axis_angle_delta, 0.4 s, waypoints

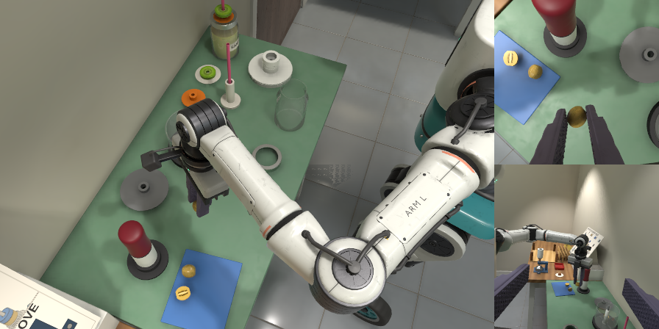R 373 -109 473, 0 99 -13, 100 0 -1, 128. L 418 498 128, 6 10 -99, 92 -40 2, 26. Base. Camera 125 742 897, 30 -42 -86, -82 -58 0

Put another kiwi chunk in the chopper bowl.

right position: 0.0 0.0 0.0
left position: 9.5 -11.6 2.4; rotation: -0.79 0.35 0.51 9.9; gripper: 2.3
base: 0.0 0.0 0.0
